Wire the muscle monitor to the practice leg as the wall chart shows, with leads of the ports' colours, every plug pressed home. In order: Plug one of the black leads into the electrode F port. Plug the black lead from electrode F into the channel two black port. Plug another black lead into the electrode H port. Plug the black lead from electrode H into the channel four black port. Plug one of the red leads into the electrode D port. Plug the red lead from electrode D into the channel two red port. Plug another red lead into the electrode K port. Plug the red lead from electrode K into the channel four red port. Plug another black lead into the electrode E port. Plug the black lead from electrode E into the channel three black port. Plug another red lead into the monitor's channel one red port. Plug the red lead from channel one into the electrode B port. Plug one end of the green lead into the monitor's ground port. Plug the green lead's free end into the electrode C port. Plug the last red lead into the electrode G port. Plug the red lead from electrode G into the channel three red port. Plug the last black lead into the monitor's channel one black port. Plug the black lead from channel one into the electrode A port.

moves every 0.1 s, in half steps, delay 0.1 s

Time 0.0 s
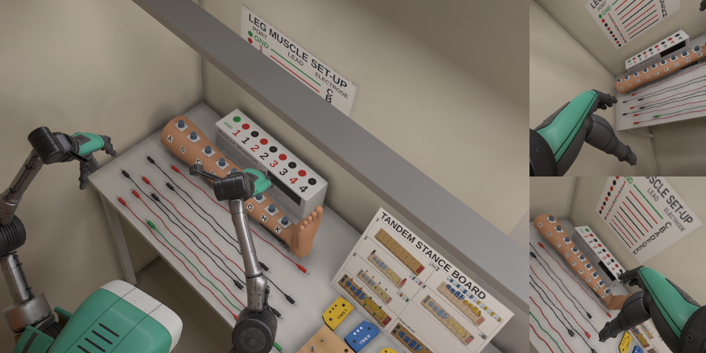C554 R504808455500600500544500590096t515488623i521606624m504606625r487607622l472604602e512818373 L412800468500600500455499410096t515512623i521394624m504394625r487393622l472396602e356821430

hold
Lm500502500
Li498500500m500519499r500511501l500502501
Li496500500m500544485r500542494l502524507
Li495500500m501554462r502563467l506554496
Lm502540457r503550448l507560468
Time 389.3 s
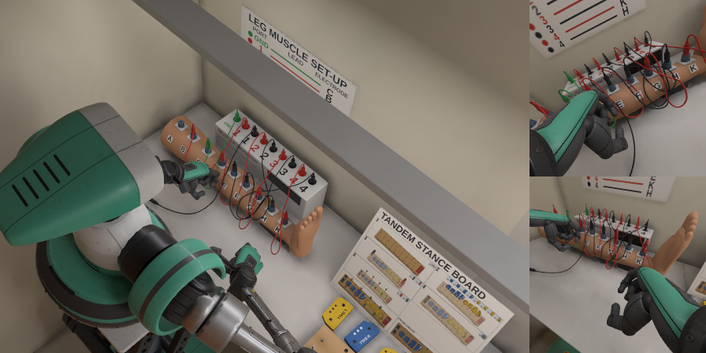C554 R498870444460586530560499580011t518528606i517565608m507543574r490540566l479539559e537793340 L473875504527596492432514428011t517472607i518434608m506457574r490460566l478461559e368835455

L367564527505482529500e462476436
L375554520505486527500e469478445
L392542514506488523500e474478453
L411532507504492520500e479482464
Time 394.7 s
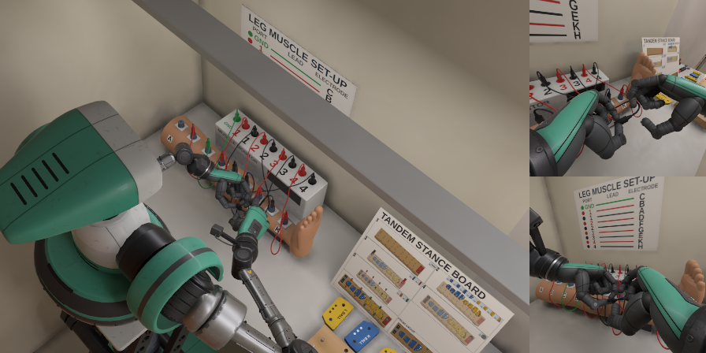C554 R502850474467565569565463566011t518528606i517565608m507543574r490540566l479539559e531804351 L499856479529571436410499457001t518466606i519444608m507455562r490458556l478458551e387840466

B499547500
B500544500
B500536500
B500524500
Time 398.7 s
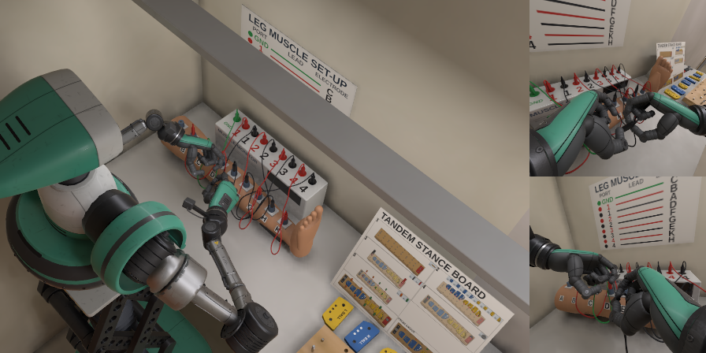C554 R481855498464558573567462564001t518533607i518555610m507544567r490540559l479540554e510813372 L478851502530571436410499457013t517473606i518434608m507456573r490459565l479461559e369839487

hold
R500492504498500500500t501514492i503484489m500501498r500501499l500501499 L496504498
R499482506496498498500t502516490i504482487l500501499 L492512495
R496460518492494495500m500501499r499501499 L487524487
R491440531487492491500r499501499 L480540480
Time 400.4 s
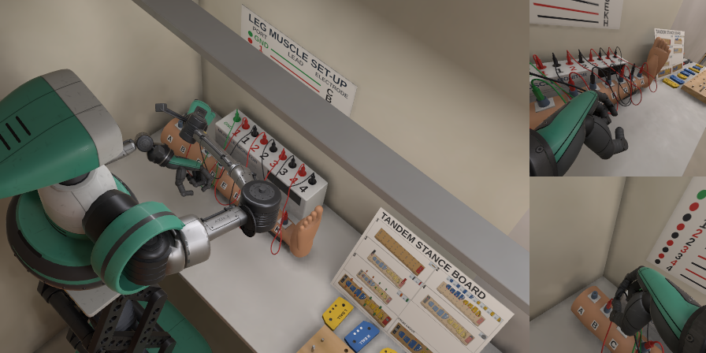C554 R460839546472592528537483591001t517534606i519555610m507545563r490542556l478541551e510785438 L470866494530571436410499457012t517472606i518434608m507457574r490460566l479461560e359839478

R468546577481490486500e399532571
R476550556485492488500e407550547
R487544533491494493500e431544525
R495534514496498496500e461532510
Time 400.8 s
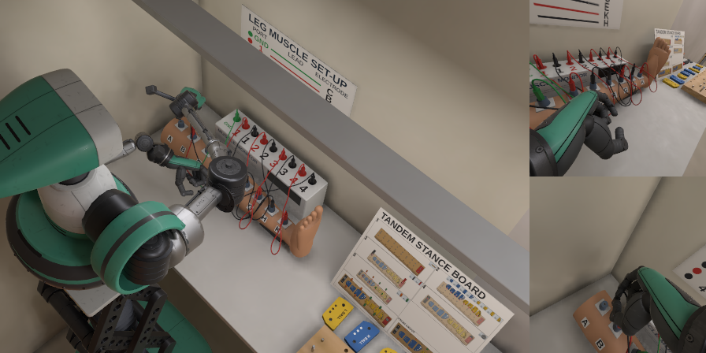C554 R454848561480597512527494596001t517534606i519555610m507545563r490542556l478541551e491788453 L470866495530571436410499457012t517472606i518434608m507457574r490460566l479461560e359839478

R502520504e484520500
hold
hold
hold
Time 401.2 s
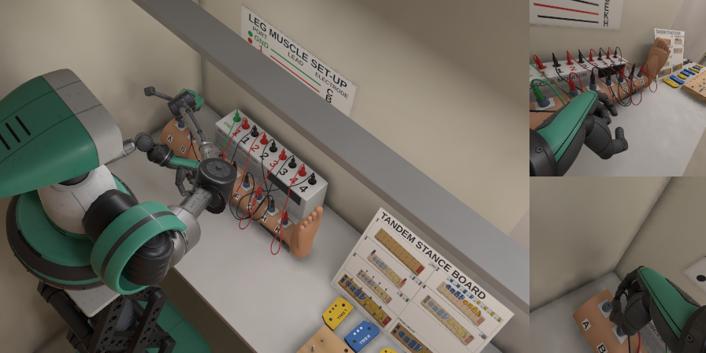C554 R453852562482598510526495596001t517534606i519555610m507545563r490542556l478541551e485792455 L470866494530571436410499457012t517472606i518434608m507457574r490460566l479461560e359839478

hold
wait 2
R500500498
hold
hold
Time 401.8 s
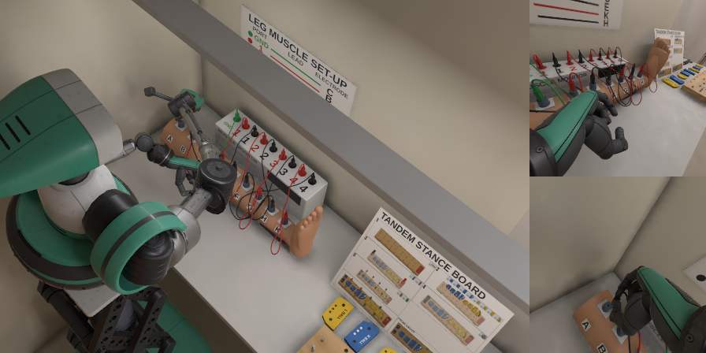C554 R453853562482598510526495596001t517534606i519555610m507545563r490542556l478541551e485792455 L470866494530571436410499457012t517472606i518434608m507457574r490460566l479461560e359839478

R500500500
hold
R500500500502500504500t503522486i505476481
R500502500503500512500t504523484i506475479r500501499
R500504500504500518500t504524484i506475478
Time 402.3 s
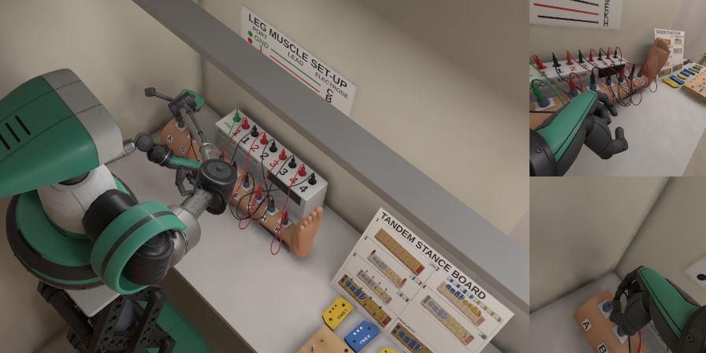C554 R453853562480597511527495596001t517534607i519555611m507545563r490542556l478541551e486793454 L470866494530571436410499457012t517472606i518434608m507457574r490460566l479461560e359839478

R500506500506498521500
R500506500506498517500
R500506500
R498508500
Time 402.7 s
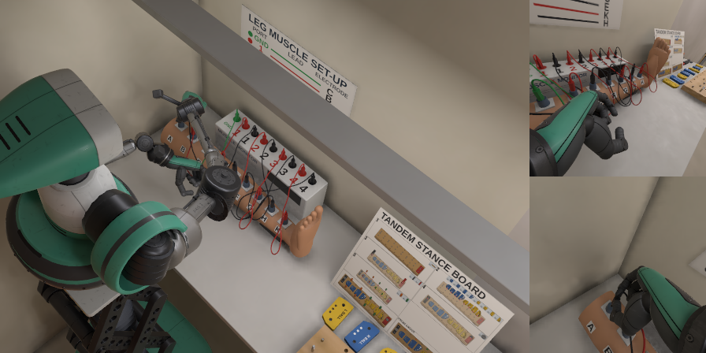C554 R453854563468594514526494596001t517534607i519555611m507545563r490543556l478541551e488796452 L470866494530571436410499457012t517472606i518434608m507457574r490460566l479461560e359839478

R500508502
R502506502
R502506502
R502508500
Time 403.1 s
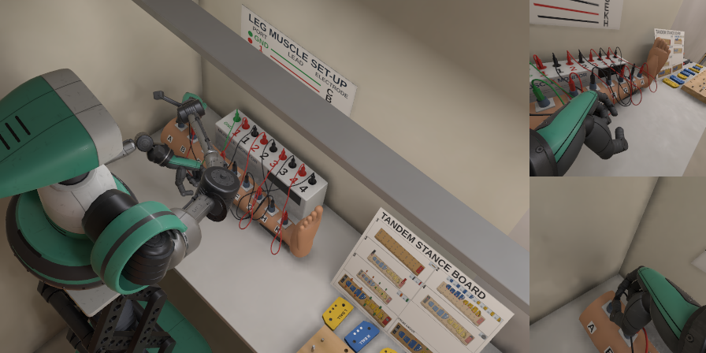C554 R453855563468593515526494596001t517534607i519555611m507545563r490543556l478541551e487797452 L470866494530571436410499457012t517472606i518434608m507457574r490460566l479461560e359839478

R500508500
R500510498
R500514498
R500514498
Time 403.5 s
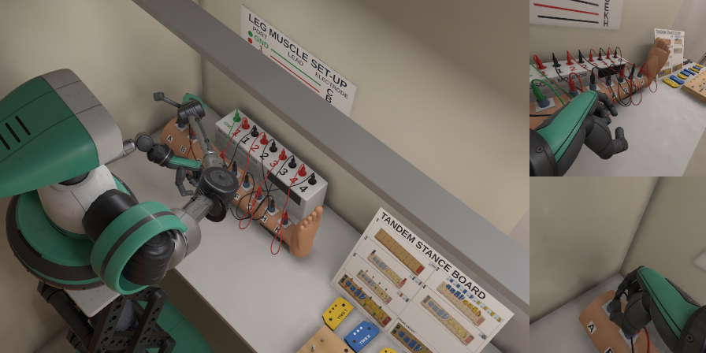C554 R453857563468593515526494596001t517534607i519555610m507545563r490543556l478541551e486797452 L470866494530571436410499457012t517472606i518434608m507457574r490460566l479461560e359839478

hold
hold
R500512500
R500518500
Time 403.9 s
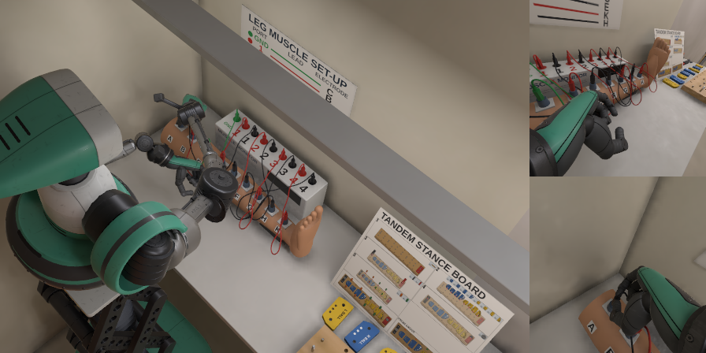C554 R453857563468593515526494596001t517534607i519555611m507545563r490543556l478541551e486798452 L470866494530571436410499457012t517472606i518434608m507457574r490460566l479461560e359839478

R500522498 L500500500
R500528498
R500532500
R500530500
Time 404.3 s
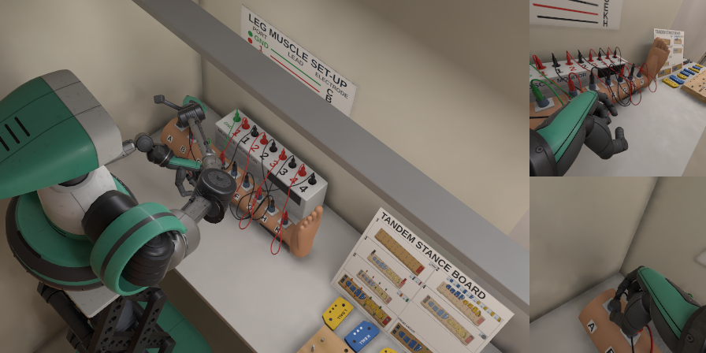C554 R453859563467593515526493596001t517534606i519555610m507545563r490543556l478541551e485798452 L470866494530571436410499457012t517472606i518434608m507457574r490460566l479461560e359839478

R500528500
R500526500
R502518500
R502512500
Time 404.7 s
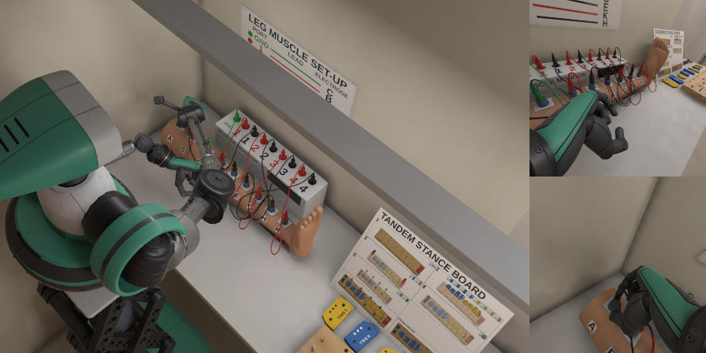C554 R453859563468593516526493596001t518534606i519556610m507545563r490543556l478541551e484799452 L470866494530571436410500457012t517472606i518434608m507457574r490460566l479461560e359839478

R502510500
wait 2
R500508500t503521487i506476481r500500501l500500501
Rt501511493i502488490m500499505r500499502l500500503
Rt501499500i500504497m500499508r500498505l501498507
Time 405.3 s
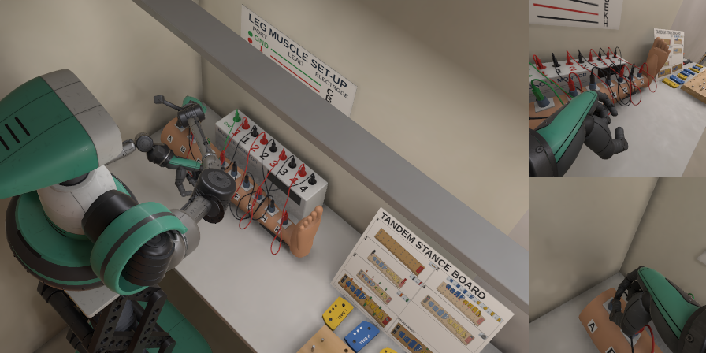C554 R453859563468593515526494596001t518534606i519556610m507545563r490543556l478541551e485799452 L470866494530571436410499457012t517472606i518434608m507457574r490460566l479461560e359839478

R500506500t499494500i499510498m499500508r500498508l501498504
R500494502t499492501i497511499m499500506l500499502
R500474500i498508500m500500504r500499505l500500502
R501448494t500498500i499502500r500500502e528478497
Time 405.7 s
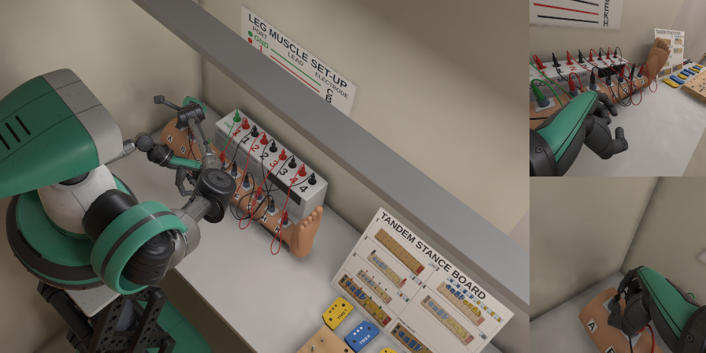C554 R453859563468594514526494596012t517528606i518566607m506544573r490540564l478539556e485799452 L470866494530571436410499457012t517472606i518434608m507457574r490460566l479461560e359839478

R503428486502502502500t500501500e543472490
R515418471504502504500l501500501e563472476
R526416456504502504500
R536420439505502507500l500500501
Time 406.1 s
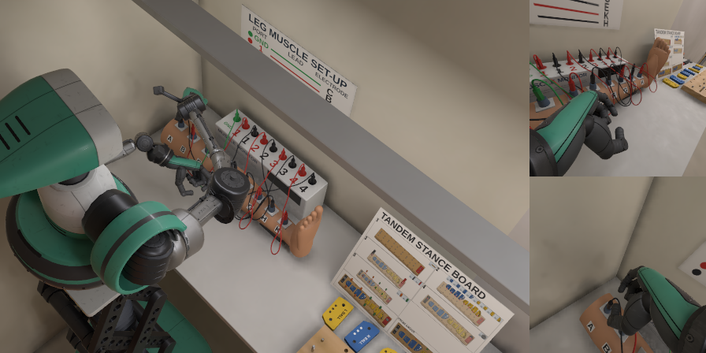C554 R454845559467593517528493596012t517528606i518566607m506544574r490540566l479539559e493794449 L470866494530571436410499457012t517472606i518434608m507457574r490460566l479461560e359839478

R543426428507502507500
R548436418507502509500
R551442414505500509500
R551446412505500509500e565484408
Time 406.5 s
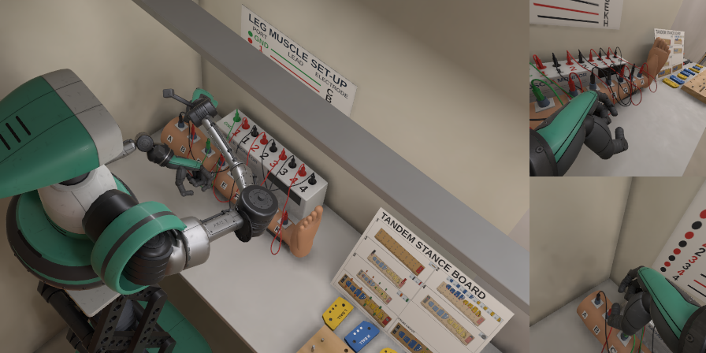C554 R463830545463590523530489595012t517528606i518566607m506544574r490540566l478539559e509792436 L470866494530571436410499457012t517472606i518434608m507457574r490460566l479461560e359839478

R553450411505502509500e557482405
R553454409507502509500e550484396
R555462407507502509500e543484388
R555464407507500509500e533482387
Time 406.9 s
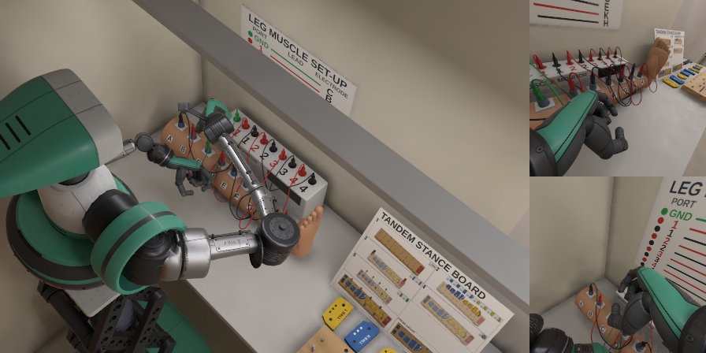C554 R473820527459587528532485593012t517528606i518566607m506544574r490540566l478539559e521789416 L470866494530571436410499457012t517472606i518434608m507457574r490460566l479461560e359839478

R555468405505500509500
R556476403505502507500
R558482403505502507500
R558490403507502509500
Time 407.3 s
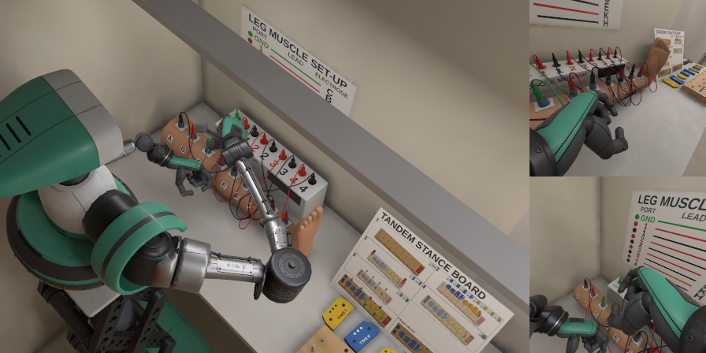C554 R484814508455583533535482592012t517528606i518566607m506544574r490540566l478539559e526785392 L470866494530571436410499457012t517472606i518434608m507457574r490460566l479461560e359839478

R558498403507500509500
R557512405507502509500
R555528409507502509500
R548550418507502509500
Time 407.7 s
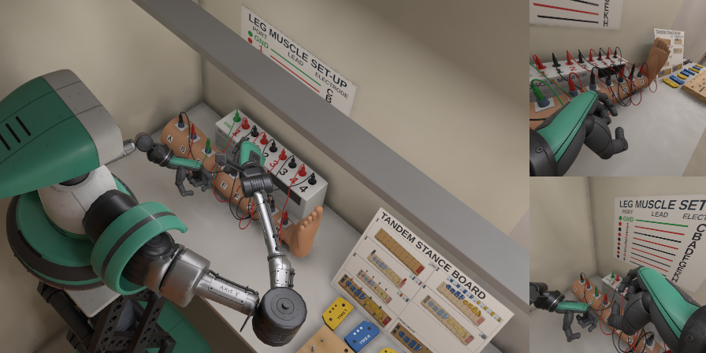C554 R496815488451579538538479590012t517528606i518566607m506544574r490540566l478539559e523780367 L470866494530571436410499457012t517472606i518434608m507457574r490460566l479461560e359839478

R541568430507502509500
R531584449505502507500
R524588464505502507500
R514570477
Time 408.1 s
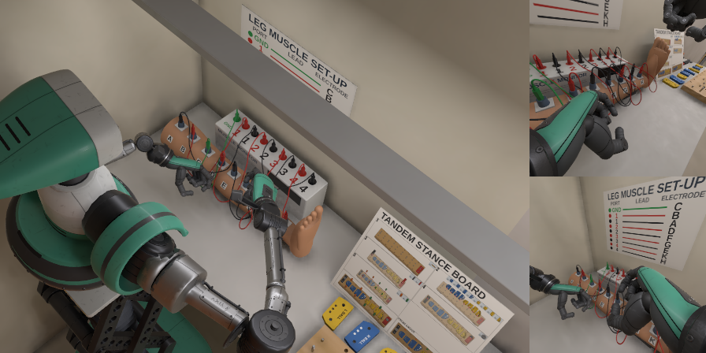C554 R503829475448574543540477589012t517528606i518566607m506544574r490540566l478539559e516776352 L470866494530571436410499457012t517472606i518434608m507457574r490460566l479461560e359839478

R509548487504502502500
R505522494502500500500
hold
hold
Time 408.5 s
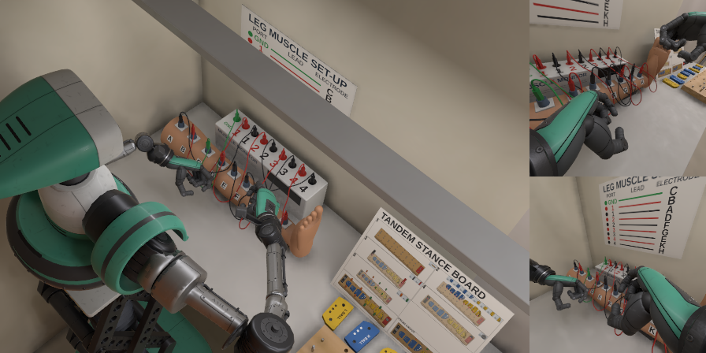C554 R505837473447572545541476588012t517528606i518566607m506544574r490540566l478539559e515779352 L470866494530571436410499457012t517472606i518434608m507457574r490460566l479461560e359839478

hold
L497498494
L492496483
L483494470
L474492459
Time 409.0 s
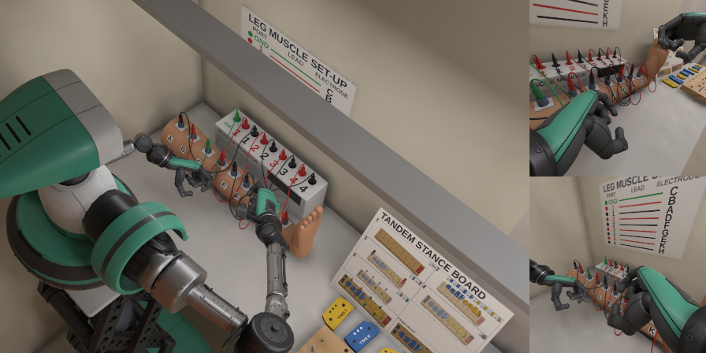C554 R505837473447572544541476588012t517528606i518566607m506544574r490540566l478539559e515779352 L470865493530571436410499457012t517472606i518434608m507457574r490460566l479461560e358839477

L470492453
R498500500 L472492453
L479494464
L486494477
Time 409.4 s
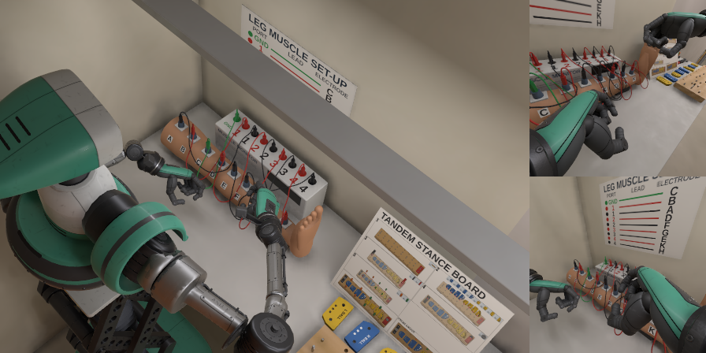C554 R505837473447572544541476588012t517528606i518566607m506544574r490540566l478539559e515779352 L464864484530571436410500457012t517472606i518434608m507457574r490460566l479461560e351837471

L493498489
hold
hold
hold
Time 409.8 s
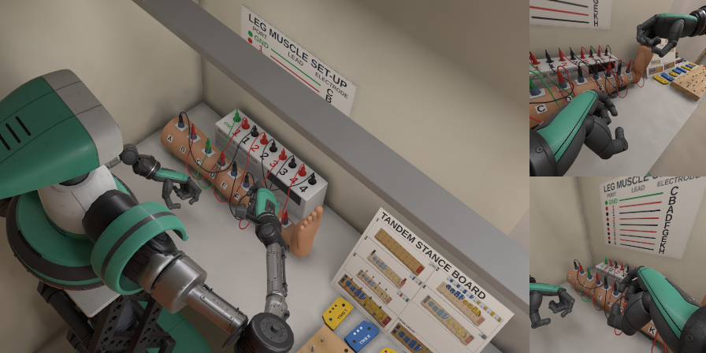C554 R505837473447572544541476588012t517528606i518566607m506544574r490540566l478539559e515779352 L462863481530571436410499457012t517472606i518434608m507457574r490460566l479461560e348836469

hold
hold
hold
hold
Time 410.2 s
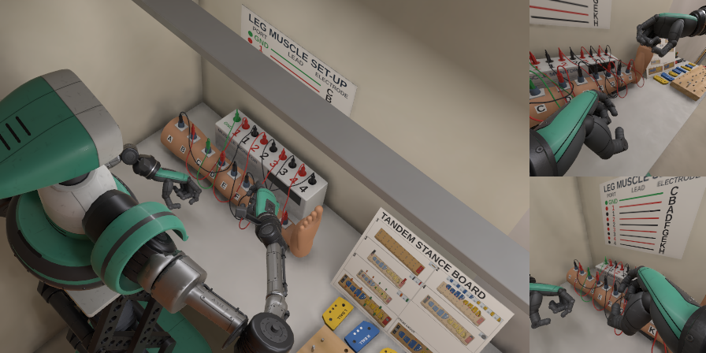C554 R505837473447572544541476588012t517528606i518566607m506544574r490540566l478539559e515779352 L462863481530571436410499457012t517472606i518434608m507457574r490460566l479461560e348836469

hold
hold
hold
hold
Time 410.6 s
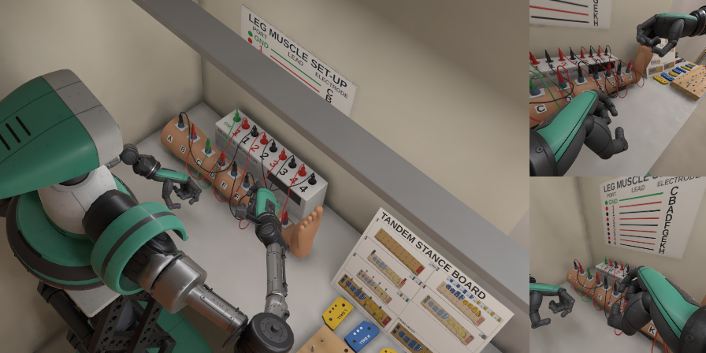C554 R505837473447572544541476588012t517528606i518566607m506544574r490540566l478539559e515779352 L462863481530571436410499457012t517472606i518434608m507457574r490460566l479461560e348836469

done
